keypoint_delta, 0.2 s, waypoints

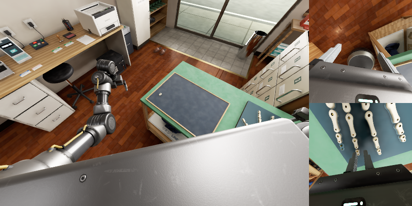R 809 599 205, 0 100 1, -63 0 77, 20. L -263 591 454, 0 100 0, 98 0 20, 110. Base. Camera 661, 0 86 51, 100 0 0

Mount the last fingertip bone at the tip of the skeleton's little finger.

R453493516505501504494501493 L500500500 B500500500
